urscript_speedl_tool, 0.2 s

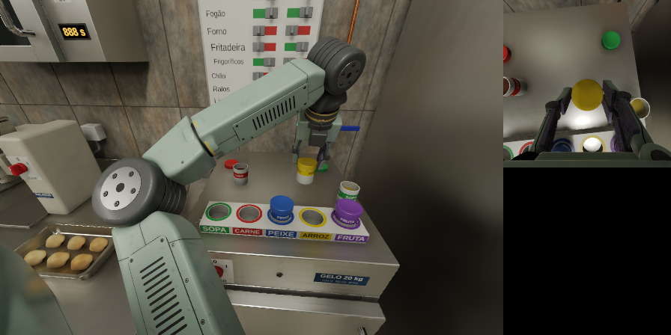R 153 230 446, 8 91 41, 98 0 -19, 51. Base. Camera 344, 0 50 87, 100 0 0

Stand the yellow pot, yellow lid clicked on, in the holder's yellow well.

speedl(in_tool([-0.194, 0.020, -0.101, 0.05, 0.00, -0.13]), a=5)
rq_move(165)
set_base([0.000, 0.000, 0.00])
